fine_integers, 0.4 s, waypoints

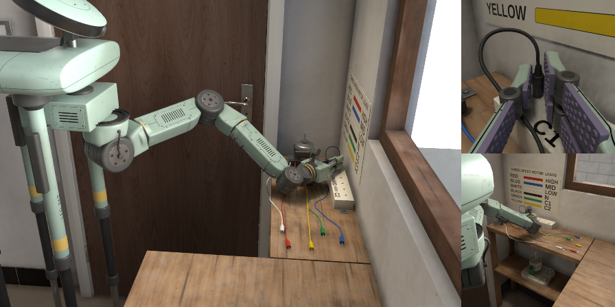R 905 350 65, 63 77 -3, 77 -63 2, 11. Base. Camera 777 -1150 769, -15 89 -42, 99 17 1
90483,34987,6463,-17254,-8333,-16789,1146,0,0,0

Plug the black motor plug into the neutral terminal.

90537,35043,5951,-17505,-8415,-16593,44,-18,1,0
